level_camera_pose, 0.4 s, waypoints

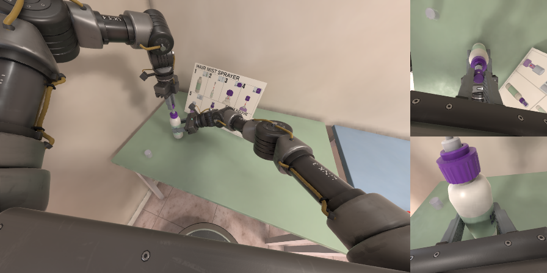R -155 529 506, -93 37 7, 7 0 100, 50. L -152 388 506, 0 100 0, 33 0 94, 18. Base. Camera 601, 0 77 64, 100 0 0
R461632377407537507507500600050 L462597377500600500533500594018 B500500500

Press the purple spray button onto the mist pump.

R461632377407537507507500600040 L462601377500600500533500594000
